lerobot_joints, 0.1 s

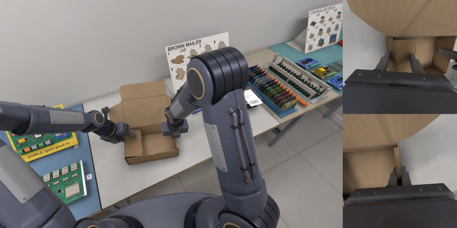R joints -34 50 -25 111 -7 21 22, 447 -97 845, 14 0 -99, 1 -100 0, 9. L joints 10 39 11 113 -7 20 0, 458 117 875, 16 -40 -90, -8 -92 39, 50. Torso joints 538. Base. Head -10 52. Camera 47 -13 1544, 61 -11 -79, -17 -98 0
{"right_j1.pos": -34.2, "right_j2.pos": 50.0, "right_j3.pos": -25.2, "right_j4.pos": 110.7, "right_j5.pos": -6.9, "right_j6.pos": 20.5, "right_j7.pos": 22.1, "right_grip.pos": 8, "left_j1.pos": 9.8, "left_j2.pos": 39.0, "left_j3.pos": 10.6, "left_j4.pos": 112.7, "left_j5.pos": -7.2, "left_j6.pos": 19.8, "left_j7.pos": 0.3, "left_grip.pos": 46, "t1.pos": 537.7, "forward.pos": 0.0, "left.pos": 0.0, "turn_left.pos": 0.0, "pan.pos": -10.0, "tilt.pos": 51.9}

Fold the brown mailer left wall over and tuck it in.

{"right_j1.pos": -34.3, "right_j2.pos": 50.1, "right_j3.pos": -25.3, "right_j4.pos": 110.6, "right_j5.pos": -6.8, "right_j6.pos": 20.6, "right_j7.pos": 22.4, "right_grip.pos": 6, "left_j1.pos": -10.7, "left_j2.pos": 40.6, "left_j3.pos": -6.6, "left_j4.pos": 113.0, "left_j5.pos": -12.4, "left_j6.pos": 18.1, "left_j7.pos": 14.2, "left_grip.pos": 43, "t1.pos": 537.6, "forward.pos": 0.1, "left.pos": 0.3, "turn_left.pos": 0.0, "pan.pos": -10.2, "tilt.pos": 51.9}
